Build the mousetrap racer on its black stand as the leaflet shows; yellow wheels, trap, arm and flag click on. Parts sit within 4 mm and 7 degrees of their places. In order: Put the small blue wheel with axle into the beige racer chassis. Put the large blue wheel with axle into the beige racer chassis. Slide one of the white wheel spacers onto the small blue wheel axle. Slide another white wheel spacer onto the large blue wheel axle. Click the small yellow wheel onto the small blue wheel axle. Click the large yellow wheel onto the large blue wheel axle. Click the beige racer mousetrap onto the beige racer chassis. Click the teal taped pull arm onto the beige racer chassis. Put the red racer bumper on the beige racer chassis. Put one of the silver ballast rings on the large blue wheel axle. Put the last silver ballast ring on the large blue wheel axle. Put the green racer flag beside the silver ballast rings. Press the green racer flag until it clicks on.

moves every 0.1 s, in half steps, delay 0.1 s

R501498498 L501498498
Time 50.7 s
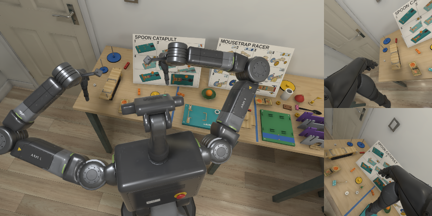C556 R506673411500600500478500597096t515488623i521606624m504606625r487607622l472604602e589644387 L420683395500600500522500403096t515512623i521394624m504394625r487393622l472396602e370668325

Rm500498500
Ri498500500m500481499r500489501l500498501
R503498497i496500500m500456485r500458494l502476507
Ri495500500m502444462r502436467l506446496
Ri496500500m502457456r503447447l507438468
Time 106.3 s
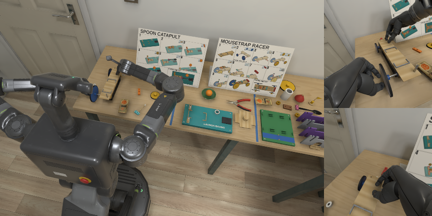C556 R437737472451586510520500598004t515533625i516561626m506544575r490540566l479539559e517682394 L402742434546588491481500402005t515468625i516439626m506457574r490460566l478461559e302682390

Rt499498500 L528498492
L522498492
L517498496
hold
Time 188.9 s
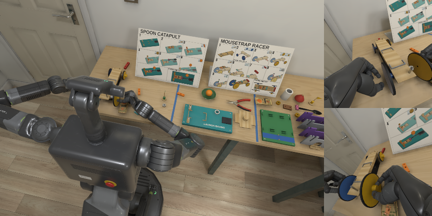C556 R444742425412545516523510597007t515531624i515561626m506545563r490543556l478542551e545745355 L405742434546588490479500402005t515467624i515439625m506456574r490460566l479461560e316685367

hold
hold
hold
L504498501
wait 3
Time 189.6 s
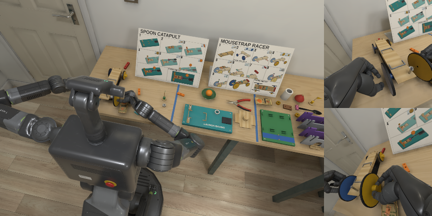C556 R445742425412545516523511597007t515531624i515561626m506545563r490543556l478542551e545745354 L405742434546588490479500402005t515467624i515439625m506456574r490460566l479461560e316685368

R496500502502500507500 L507498498
R492502504504500514500 L511498496
R489502504 L517498496
R489500504 L515498494501500498500
R487498502 L511498496
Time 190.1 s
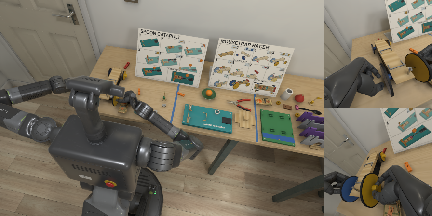C556 R443743426409539516522511597007t515531624i515561626m506545563r490543556l478542551e543747353 L407742434546588490479500402005t515467624i515439625m506456574r490460566l479461560e317684369

R489498501
hold
hold
hold
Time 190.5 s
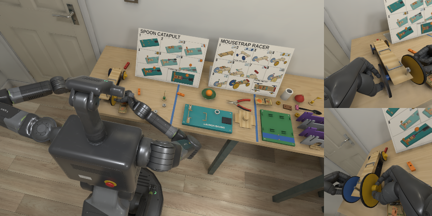C556 R440742426409539516522510597007t515531624i515561626m506545563r490543556l478542551e541748354 L408742433546588491479500402005t515467624i515439625m506456574r490460566l479461560e317684370

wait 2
R496498499
R490500502
R489500501 L507498498
R490498499500502500500 L511498496
